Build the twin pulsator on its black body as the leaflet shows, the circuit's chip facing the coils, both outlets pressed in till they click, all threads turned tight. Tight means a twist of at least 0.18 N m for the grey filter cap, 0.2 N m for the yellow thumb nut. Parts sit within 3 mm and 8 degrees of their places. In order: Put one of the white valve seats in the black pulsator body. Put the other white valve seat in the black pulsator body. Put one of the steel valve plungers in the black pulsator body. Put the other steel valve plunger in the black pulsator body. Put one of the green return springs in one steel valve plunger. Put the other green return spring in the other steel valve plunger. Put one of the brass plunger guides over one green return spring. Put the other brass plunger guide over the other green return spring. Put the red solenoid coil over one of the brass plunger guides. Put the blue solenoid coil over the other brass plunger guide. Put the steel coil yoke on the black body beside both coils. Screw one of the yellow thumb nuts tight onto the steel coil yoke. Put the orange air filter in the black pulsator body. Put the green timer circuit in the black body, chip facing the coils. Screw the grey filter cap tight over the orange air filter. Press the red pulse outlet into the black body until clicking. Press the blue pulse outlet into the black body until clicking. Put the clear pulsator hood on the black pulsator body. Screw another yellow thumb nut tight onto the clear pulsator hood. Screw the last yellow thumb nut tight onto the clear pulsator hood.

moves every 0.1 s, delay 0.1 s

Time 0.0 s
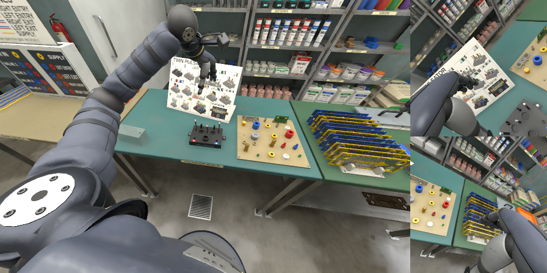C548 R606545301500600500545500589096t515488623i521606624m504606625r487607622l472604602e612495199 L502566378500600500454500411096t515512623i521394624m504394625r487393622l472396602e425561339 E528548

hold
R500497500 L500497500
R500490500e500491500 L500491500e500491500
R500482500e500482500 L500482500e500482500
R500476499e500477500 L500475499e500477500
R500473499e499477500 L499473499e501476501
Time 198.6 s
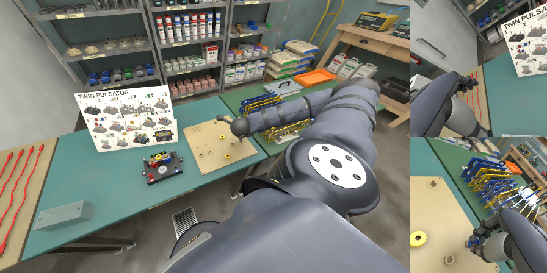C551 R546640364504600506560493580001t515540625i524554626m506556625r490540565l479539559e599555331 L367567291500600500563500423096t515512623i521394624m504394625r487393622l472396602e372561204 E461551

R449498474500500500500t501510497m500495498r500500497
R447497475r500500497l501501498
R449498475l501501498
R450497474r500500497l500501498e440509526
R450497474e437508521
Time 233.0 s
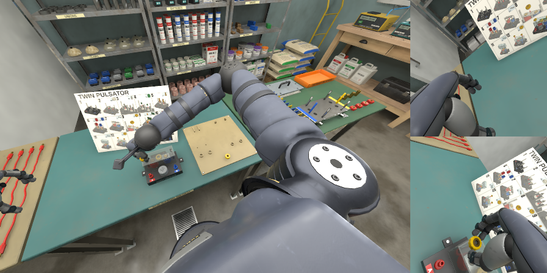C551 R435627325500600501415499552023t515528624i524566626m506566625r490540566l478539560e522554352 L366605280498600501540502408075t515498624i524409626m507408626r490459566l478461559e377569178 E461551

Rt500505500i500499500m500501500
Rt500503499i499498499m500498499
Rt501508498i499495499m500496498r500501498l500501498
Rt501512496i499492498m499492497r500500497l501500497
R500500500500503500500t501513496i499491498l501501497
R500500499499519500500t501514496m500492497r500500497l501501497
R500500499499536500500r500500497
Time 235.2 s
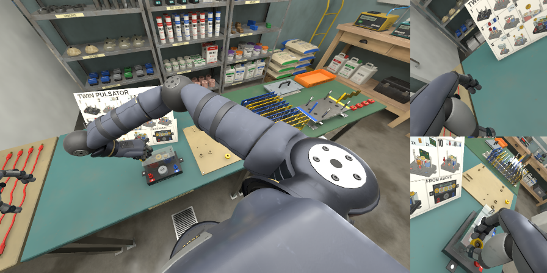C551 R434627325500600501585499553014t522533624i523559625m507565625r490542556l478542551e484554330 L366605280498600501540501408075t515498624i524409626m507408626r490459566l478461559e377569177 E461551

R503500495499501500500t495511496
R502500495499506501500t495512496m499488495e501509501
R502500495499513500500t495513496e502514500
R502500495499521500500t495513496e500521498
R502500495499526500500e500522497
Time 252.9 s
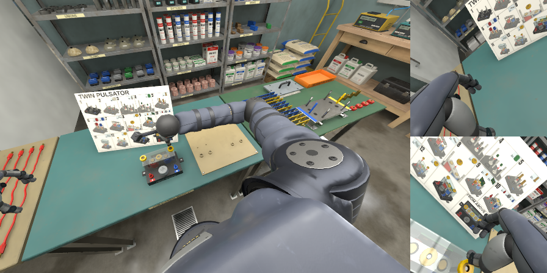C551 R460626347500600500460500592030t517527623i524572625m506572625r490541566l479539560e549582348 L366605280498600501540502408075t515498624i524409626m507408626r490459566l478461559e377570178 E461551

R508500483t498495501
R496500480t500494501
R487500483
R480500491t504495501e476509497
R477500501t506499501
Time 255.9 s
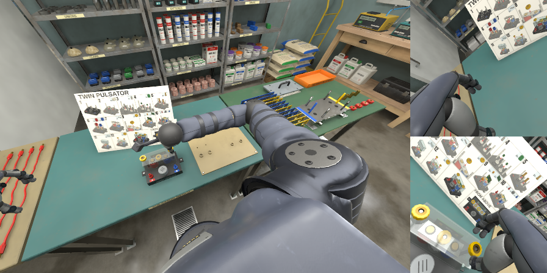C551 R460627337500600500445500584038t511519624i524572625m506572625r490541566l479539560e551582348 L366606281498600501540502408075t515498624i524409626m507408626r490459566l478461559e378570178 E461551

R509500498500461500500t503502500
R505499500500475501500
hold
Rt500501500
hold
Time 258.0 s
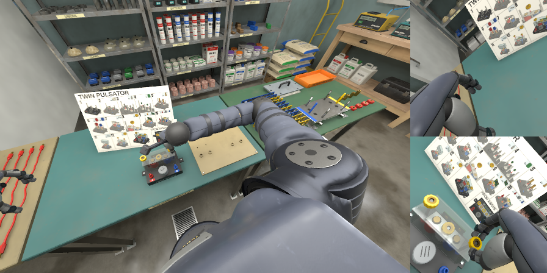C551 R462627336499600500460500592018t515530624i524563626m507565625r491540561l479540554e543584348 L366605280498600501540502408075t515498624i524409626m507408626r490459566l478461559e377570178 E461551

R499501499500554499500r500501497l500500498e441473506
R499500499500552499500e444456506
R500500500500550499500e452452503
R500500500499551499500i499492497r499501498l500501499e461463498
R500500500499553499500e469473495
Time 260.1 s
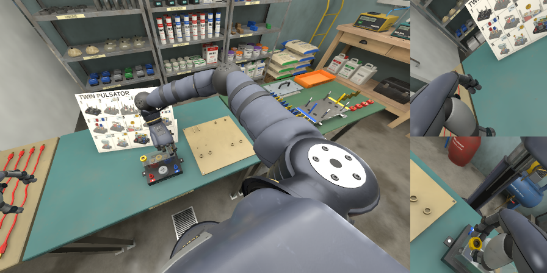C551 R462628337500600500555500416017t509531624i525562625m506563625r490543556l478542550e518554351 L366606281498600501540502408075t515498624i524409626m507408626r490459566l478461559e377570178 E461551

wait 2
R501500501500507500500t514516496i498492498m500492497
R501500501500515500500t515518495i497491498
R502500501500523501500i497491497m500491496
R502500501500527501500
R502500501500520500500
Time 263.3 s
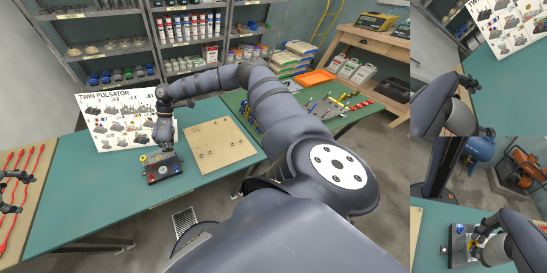C551 R463623337500600500488500401005t515537624i523557626m506558625r490540566l478539560e536552354 L366606281498600501540502408075t515498624i524409626m507408626r490459566l478461559e377570178 E461551

Ri500494499m500495500
Rt500493500i500507499m500507500
Rt500485500i500518500m500516500
hold
hold
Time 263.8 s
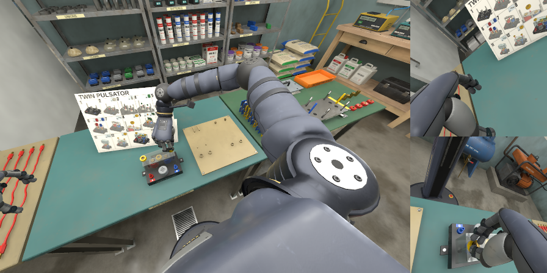C551 R463624337500600500488500401020t515529624i523564625m506565625r490540566l478539560e536552354 L366606280498600501540502408075t515498624i524409626m507408626r490459566l478461559e377570178 E461551

hold
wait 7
R500500499
hold
hold
R497501501500490500500
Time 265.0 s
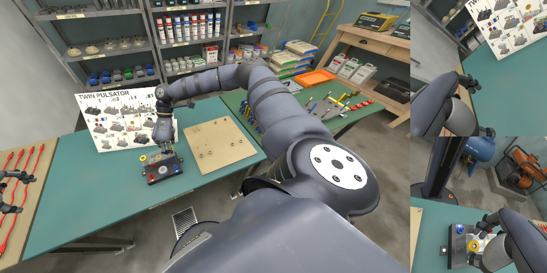C551 R463624337500600500488500401032t515524624i523571626m506570625r490540566l478539560e536552354 L366606280498600501540502408075t515498624i524409626m507408626r490459566l478461559e377570178 E461551

R494503501500481500500
R495509500500486500500
R498513500500495500500
R500509500
R501503500
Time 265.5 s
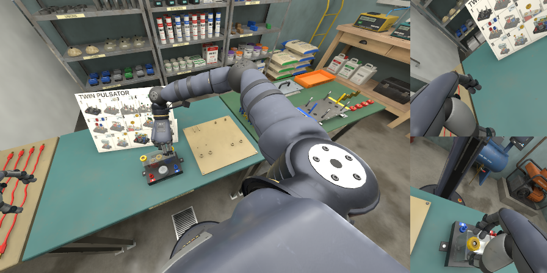C551 R462628337500600500506500400032t515524624i523571626m506570625r490540566l478539560e530554353 L366606281498600501540502408075t515498624i524409626m507408626r490459566l478461559e378570178 E461551

hold
hold
Rt500503501i500495500m500496500
Rt500504501i500494500m500495500
Rt500504500i500494500m500495500
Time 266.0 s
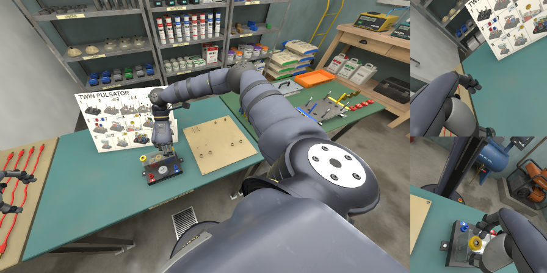C551 R462628337500600500506500400028t515525624i523568626m506568625r490540566l478539560e529555353 L366606281498600501540502408075t515498624i524409626m507408626r490459566l478461559e377570178 E461551

Rt500506500i500494500m500495500
Rt500505500i500499500m500499500
Rt499502500
Rt500505498i499495498m500496498r500500499l501501499
Rt500510496i499491497m500493497r500500497l501500497
R500500500500503500500t501515495i499489497m500491496
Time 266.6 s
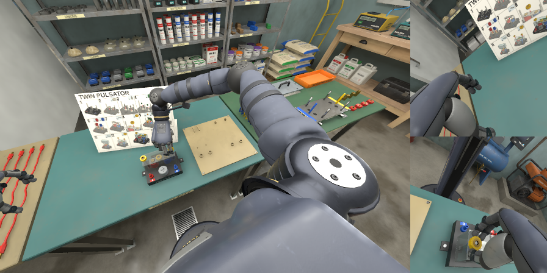C551 R462628337500600500506500400020t515530624i524565626m506565625r490540566l479539560e529555353 L366606280498600501540502408075t515498624i524409626m507408626r490459566l478461559e377570178 E461551

R500500500500517500500r500500497l501500497
R500499501500532500500m500492497r500500497l501500497
R500499501500540501500i498492498m500493498r500500497
R500499500500539501500t505514496r500500497l500500498
R500499500500525501500t508514496r500500497l500500498
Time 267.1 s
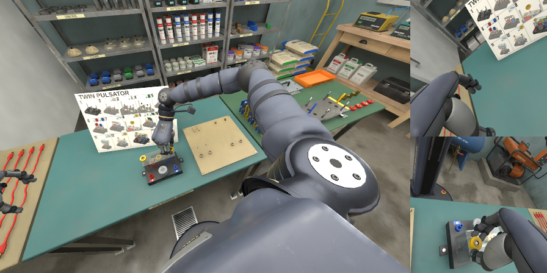C551 R462628337500600500461500408018t510531623i524562625m507564625r490540561l479539555e543553354 L366606281498600501540502408075t515498624i524409626m507408626r490459566l478461559e377570178 E461551

hold
Rt513514496m499491496r500501497l500501498
hold
R500499500500501500500t514516495i498492497m499490496
R500499500500505500500t514517495r499501499l500501499e502494500 Le500501500
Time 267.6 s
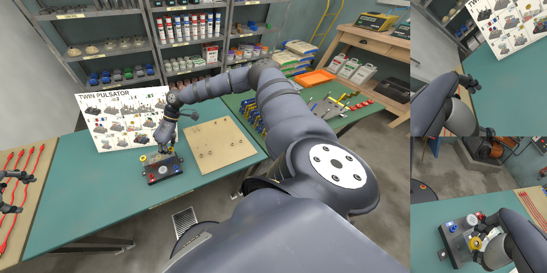C551 R462628337500600500448500414018t509530623i524562625m507564625r490541557l479540552e545553354 L366606280498600501540502408075t515498624i524409626m507408626r490459566l478461559e377570178 E461551

R500499500500510500500t515518495i498491497e506494500
R500499500501515500500r500501499l500501499
R500499500500518500500
R499499501500513500500
Rt509518494i498493498m499489495r500502499l500501500
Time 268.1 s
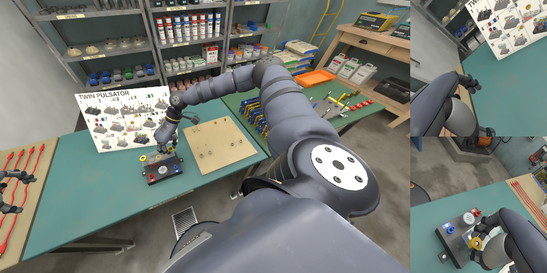C551 R462628337500600500431500427017t515530624i524560625m507565626r490542556l478541551e549551354 L366606281498600501540502408075t515498624i524409626m507408626r490459566l478461559e377570178 E461551

hold
hold
Rt505509498i499497499m499494498r499500500
Rt500501500i500500499m500500501r500499500l500499500
Rt500498500i500502500m500502500
Rt500497500i500503500m501503500
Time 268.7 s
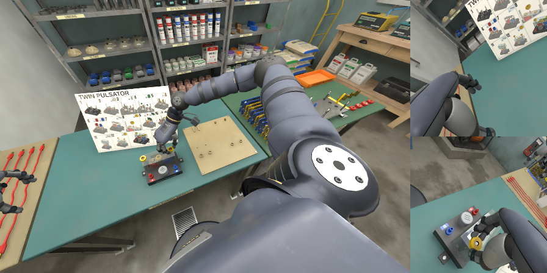C551 R462628337500600500430500429020t515529624i525562625m506566626r490542556l478542551e549550354 L366606281498600501540502408075t515498624i524409626m507408626r490459566l478461559e377570178 E461551

Rt501497500i499503500m500504500
Rt500493500i500509500m500507500r500499502l501500501
Rt500490500i500515500m500510500r500499503l501498503
Rt500491500i499513500r500498507l501498505
Ri499506500m500504500l500499503
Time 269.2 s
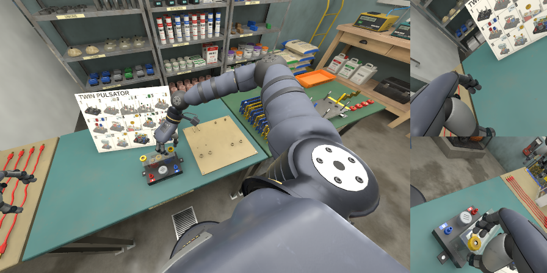C551 R462628337500600500430500429043t515519624i525577625m507577626r490541559l478539554e549550354 L366606280498600501540502408075t515498624i524409626m507408626r490459566l478461559e377570178 E461551

Rl500500502
Rr500500502l500500502
Rr500500502
R503493500r500500502
R506481500r500500502l501500502
R517471501
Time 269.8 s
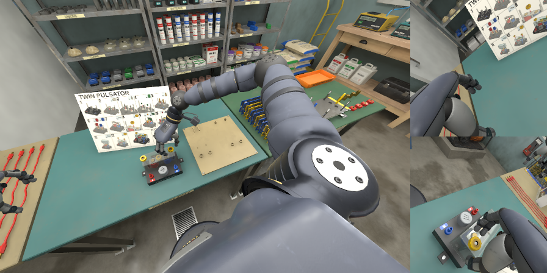C551 R462626337500600500430500429046t515516624i524578625m507578626r490540565l478539557e551549354 L366606280498600501540502408075t515498624i524409626m507408626r490459566l478461559e377570178 E461551

R534469503
R546470504l500500501
R549470504500500500500
R545475504
R539482503
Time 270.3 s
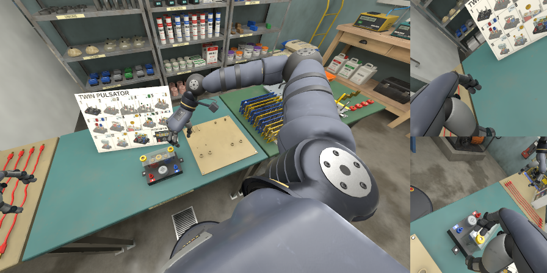C551 R482610339499600500430500429046t515516624i524578625m507578626r490540566l479539559e575545347 L366606280498600501540502408075t515498624i524409626m507408626r490459566l478461559e377570178 E461551

R527490502
R512496501
hold
hold
hold
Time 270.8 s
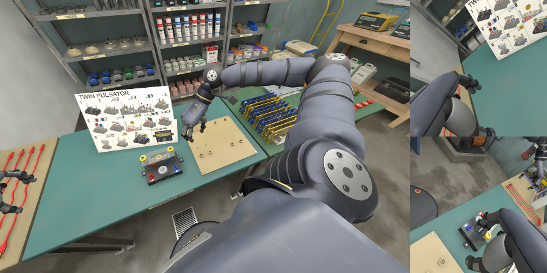C551 R491606340500600500430500429046t515516624i524578625m507577626r490540566l479539559e582545344 L366606280498600501540502408075t515498624i524409626m507408626r490459566l478461559e377570178 E461551

hold
hold
hold
hold
hold
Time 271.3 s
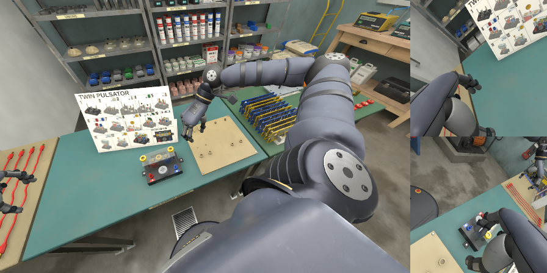C551 R491606340500600500430500429046t515516624i524578625m507577626r490540566l479539559e582545344 L366606280498600501540502408075t515498624i524409626m507408626r490459566l478461559e377570178 E461551

hold
hold
hold
hold
hold
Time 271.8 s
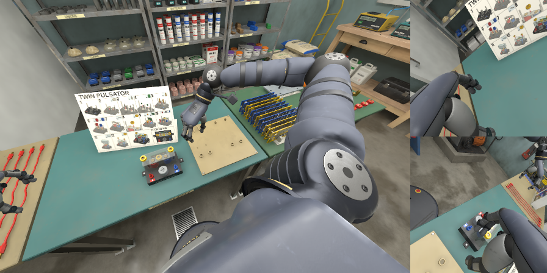C551 R491606340500600500430500429046t515516624i524578625m507577626r490540566l479539559e582545344 L366606280498600501540502408075t515498624i524409626m507408626r490459566l478461559e377570178 E461551

done
